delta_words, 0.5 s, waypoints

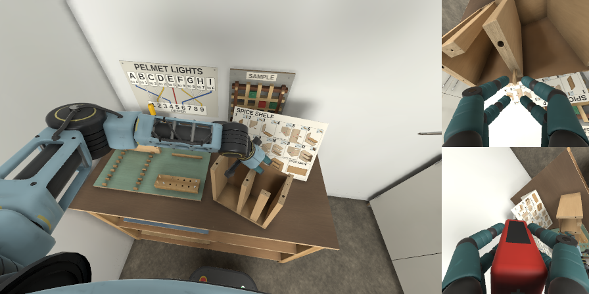R 437 188 179, 8 78 62, -72 48 -50, 33, tips 19 -23 130, 19 26 130, -19 24 130, -19 -25 131. L 121 496 332, 42 85 33, -64 2 77, 18, tips 18 17 131, 19 -17 131, -19 -16 131, -19 16 131. Base. Head 8 52. Camera 816, 0 79 62, 100 0 0

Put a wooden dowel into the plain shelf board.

R up 1 tipaway 0 close 15t499537480i499445455m499448459r501554455 L left 6 up 21 away 5 tipaway 10 cw 1 tipright 10t500500500i500500500m500500500 B500500500
